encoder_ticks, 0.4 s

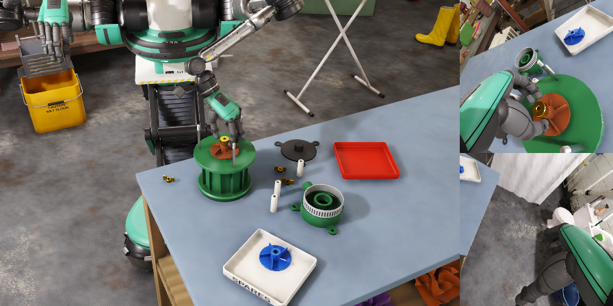R joints 128 82 -77 127 -84 98 -135, 362 -283 1239, 0 0 -100, 100 0 0, 96, tips 15 -12 123, 21 106 124, 4 106 125, -13 107 122, -28 104 102. L joints 124 26 -123 107 79 -86 126, 499 128 997, 0 1 -100, -64 -76 -1, 36, tips 15 -21 125, 24 -73 126, 6 -73 126, -10 -40 65, -22 -40 59. Torso joints 281. Base. Camera 1574 -7 1782, -78 11 -61, 13 99 1
3509,2983,1177,3493,1088,3166,514,96,15,-12,123,21,106,124,4,106,125,-13,107,122,-28,104,102,3454,2347,647,3262,2942,1066,3485,36,15,-21,125,24,-73,126,6,-73,126,-10,-40,65,-22,-40,59,281,0,0,2048

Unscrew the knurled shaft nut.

3509,2982,1176,3492,1088,3165,514,96,15,-12,123,21,106,124,4,106,125,-13,107,122,-28,104,102,3439,2339,648,3207,2937,1078,3447,37,15,-21,125,24,-73,126,6,-73,126,-10,-40,66,-21,-39,60,281,0,0,2048
